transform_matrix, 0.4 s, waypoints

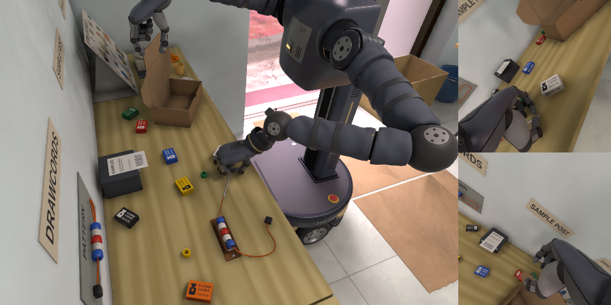R 588 86 300, 0 0 -100, 100 0 0, 21, tips 15 22 124, 15 72 125, 6 44 75, -10 40 66, -21 39 59. L 442 290 0, 10 3 -99, -89 44 -7, 1, tips 18 -35 107, 20 -56 108, 6 -45 65, -10 -42 58, -21 -41 53. Base. Camera 625 849 628, -23 -70 -68, -95 30 1
right matrix: 0.001 1.000 0.000 0.588 1.000 -0.001 -0.001 0.086 -0.001 0.000 -1.000 0.300; gripper: 0.021; thumb: 0.015 0.022 0.124; index: 0.015 0.072 0.125; middle: 0.006 0.044 0.075; ring: -0.010 0.040 0.066; little: -0.021 0.039 0.059
left matrix: -0.436 -0.895 0.098 0.442 -0.897 0.441 0.032 0.290 -0.072 -0.074 -0.995 0.000; gripper: 0.001; thumb: 0.018 -0.035 0.107; index: 0.020 -0.056 0.108; middle: 0.006 -0.045 0.065; ring: -0.010 -0.042 0.058; little: -0.021 -0.041 0.053
base: 0.000 0.000 0.000

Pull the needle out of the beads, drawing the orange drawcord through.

left matrix: -0.436 -0.895 0.098 0.447 -0.897 0.441 0.032 0.290 -0.072 -0.074 -0.995 0.039; gripper: 0.019; thumb: 0.017 -0.023 0.107; index: 0.018 -0.071 0.108; middle: 0.006 -0.044 0.073; ring: -0.010 -0.041 0.062; little: -0.022 -0.040 0.058
